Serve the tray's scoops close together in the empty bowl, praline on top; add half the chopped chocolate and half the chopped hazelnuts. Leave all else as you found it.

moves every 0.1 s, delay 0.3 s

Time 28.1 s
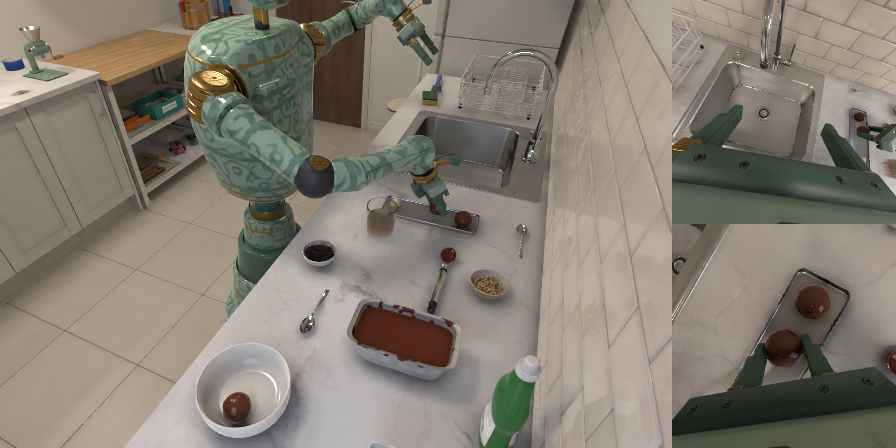C538 R573671489541590515534500406048e489616441 L577599589567571477468500405110e514587663

R470477461500517501500
R468480459500518500500
R467482458500518500500
R467486458500518501500
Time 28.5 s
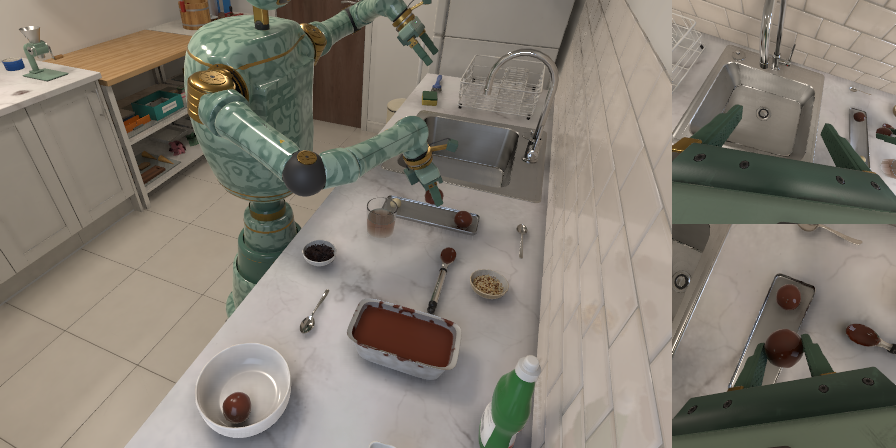C538 R565657479542590508520500402048e484609430 L577599589567571477468500405110e514587663

R467489458500518501500
R467493458500518501500
R466497458500519500500
R466499458500519500500
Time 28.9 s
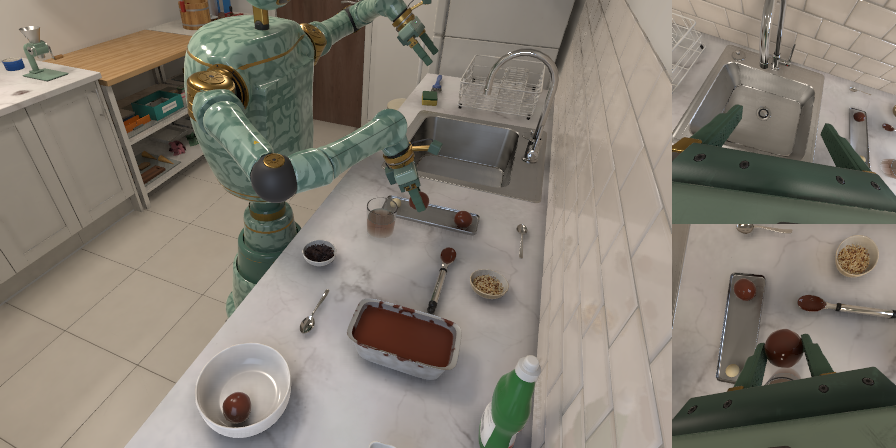C538 R552649461543590497493500400048e470604418 L577599588567571477468500405110e514587663

R466500458500519501500
R466500458500518501500
R465500458500518500500
R465500458500519500500
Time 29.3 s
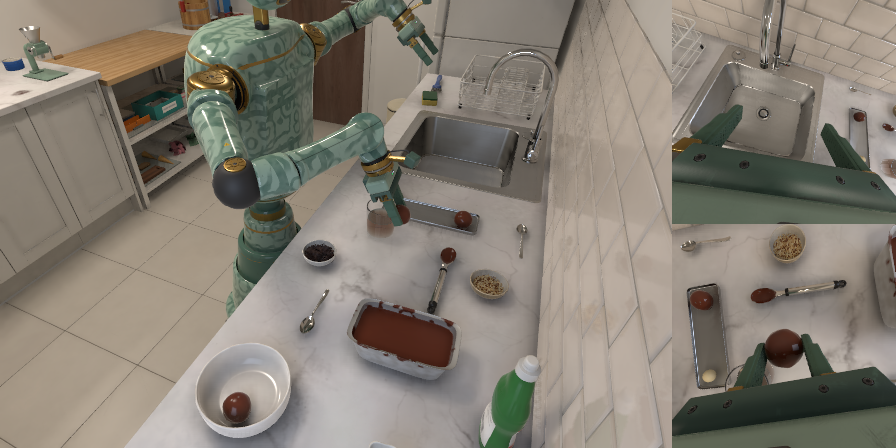C538 R537647443541590486466500406048e455602410 L577599588567571477468500405110e514587663

R466500458500519501500
R466500459500518501500
R466500459500518500500
R465499459500518500500
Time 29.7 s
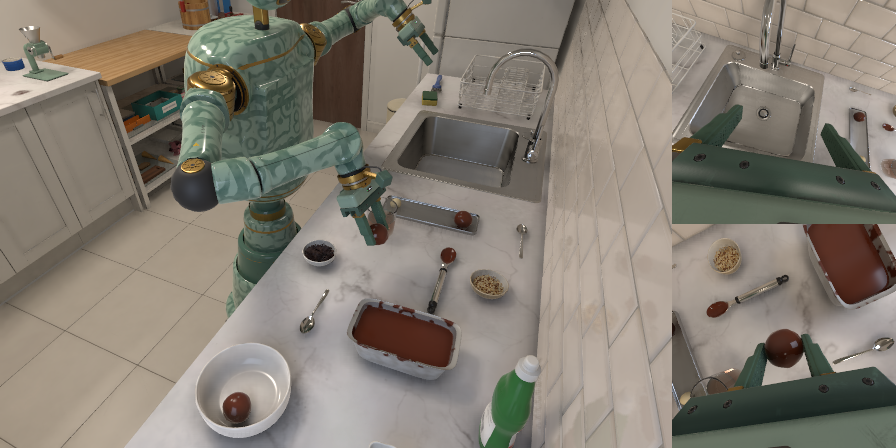C538 R523647424535590475442500419048e438600406 L577599588567571477468500405110e514587663

R465499459500518500500
R465500459500518500500
R466500460500518501500
R466500460500518501500
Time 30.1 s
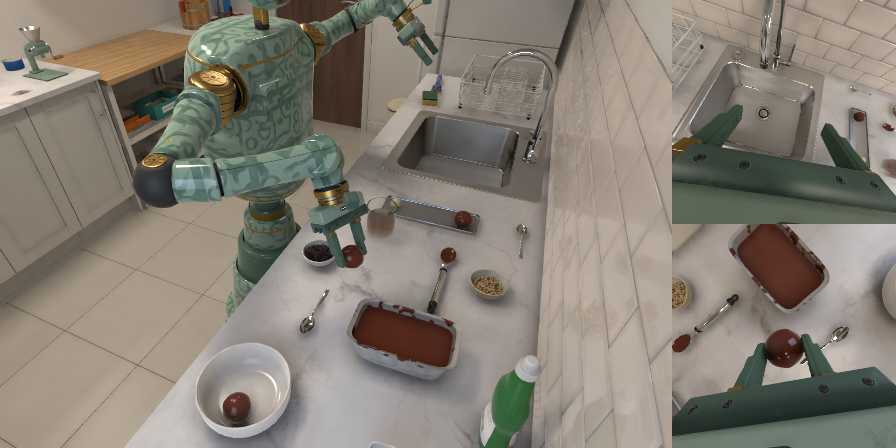C538 R508647406527590467422501437048e423597405 L577599588567571477468500405110e514587663

R465499460500519500500
R465499459499519500500
R465499460499518500500
R465500460500518500500
